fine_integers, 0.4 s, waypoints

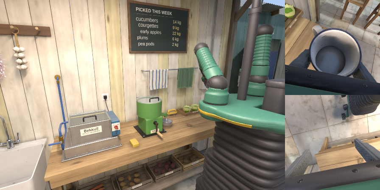R 285 -437 1398, 0 0 -100, 0 100 0, 110. L 490 -278 1357, 14 -63 -77, -98 -22 0, 81. Base. Camera -504 908 1643, 89 -39 -25, -41 -91 -2
28523,-43735,139835,-1,-31388,-58,11000,48970,-27829,135672,20353,-16345,7404,8088,0,0,0

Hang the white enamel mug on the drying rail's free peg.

28436,-43567,139931,3,-31391,-25,11000,48916,-27662,135790,20344,-16331,7420,7091,-2693,8858,-1150
